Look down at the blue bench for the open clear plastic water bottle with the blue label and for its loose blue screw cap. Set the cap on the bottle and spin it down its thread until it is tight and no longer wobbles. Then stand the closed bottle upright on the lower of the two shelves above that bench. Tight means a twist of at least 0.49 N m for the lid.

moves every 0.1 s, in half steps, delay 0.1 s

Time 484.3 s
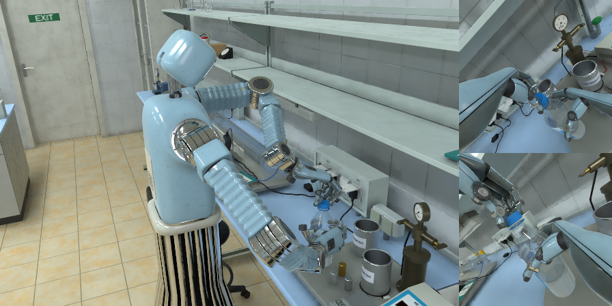C522 R570700563461528588591500541085t517536628i525637627m506639627r488639622l472635606e520642462 L572673562497600503400497498032t517434627i525385628m506386627r489394622l473391606e522588625

L499502504500604500500e459466590
L499504502499604502500
L500504500497604501500
L502502501498602499500
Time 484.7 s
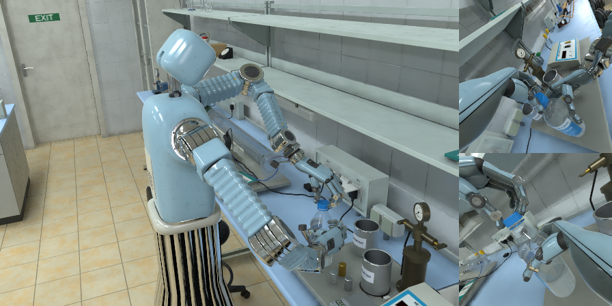C522 R570700563461528588591500541085t516536628i525637627m506639627r488639622l472636606e520642462 L572673562500600504428497570032t517434627i525385627m506387627r489394622l473391606e516579638

L501502503498602499500e519492458
L502502501500604500500
L499502502502596501500t500488498i499511499m500505499
L499502502502558501500t500496500i500504500m500502500
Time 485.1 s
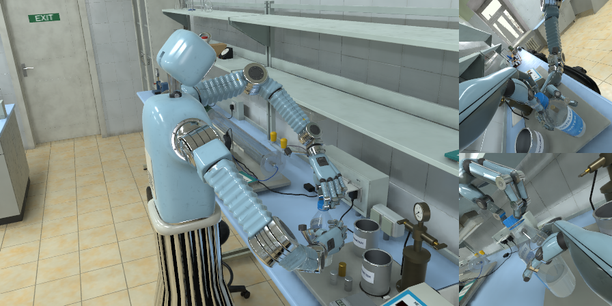C522 R570700563461528588591500540085t517536628i525637627m506639627r488639622l472635606e519643462 L572673563503600502496498600032t517434627i525385628m506387627r489394622l473391606e521583626

L497502501500520500500t500501500i500499500m500499500r500499500l500499500
Lt500503500i500497500m500497500r500496500l500496500
Rr501498500 Lt500505500i500495500m500495500r500494500l500494500
Lt500513500i499488500m500490500r500486501l500483500
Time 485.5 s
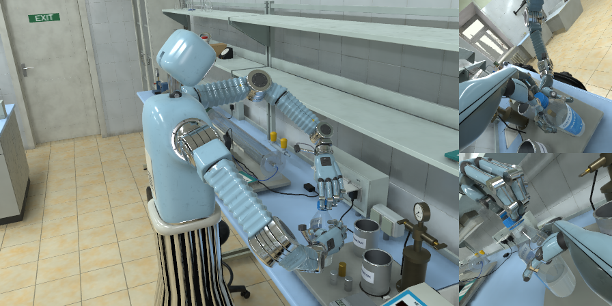C522 R570700563461528588591500541085t517536628i525637627m506639627r489639622l472635606e520643462 L572673563503600502505498600039t517438627i525382628m506383628r489390622l473387606e522585624

Li499491499m500490499r500486500l500485500
Lt500506500i500497499m500495499r500489500
L499500502t499501500i500502500r500495499
Lt499499500m500501500
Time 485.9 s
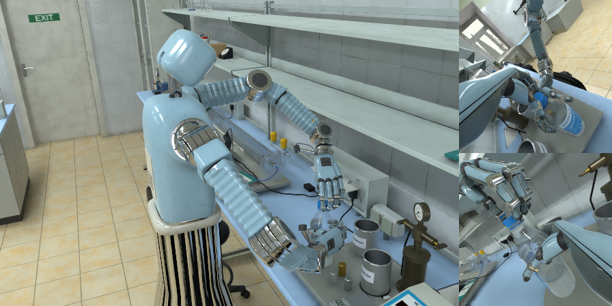C522 R570700563461528588591500541085t517536628i525637627m506639627r489640622l472635606e520643462 L572673563503600502505498600056t517447628i525375627m506375627r489376623l473373606e522585624

hold
hold
L496502494497458503500
L493504489494416504500
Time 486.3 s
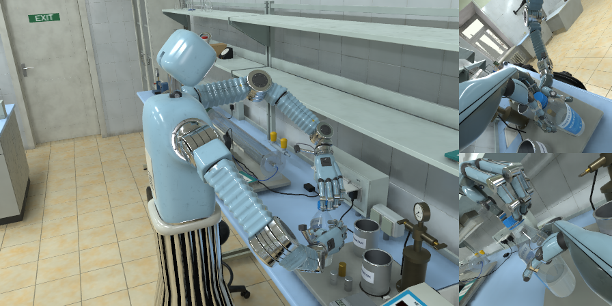C522 R570700563461528588591500541085t517536628i525637627m506639627r489640622l472635606e520643462 L572674562502600502493498600055t516447628i525375627m506375627r489375622l473372606e521583627

L493502495497402503500
L496500499498400499500
L500500500500400500500
L501498503500402500500e499554515
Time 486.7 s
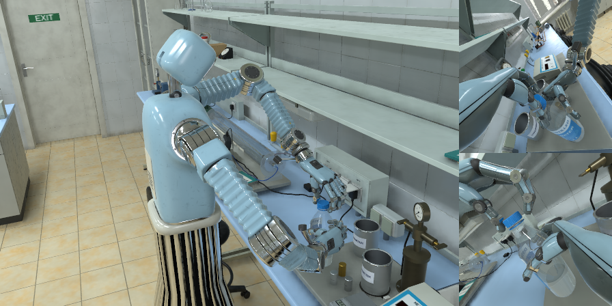C522 R570700563461528588591500541085t517536628i525637627m506639627r489640622l472636606e520643462 L572674561500600501426499567055t516447628i525375627m506375627r489375622l473372606e515584640

L501498503501402498500
L500498500501400498500e535550438
L500500500500400500500
Rt499513501r500498500l501500500 L503500499501402498500e537548392
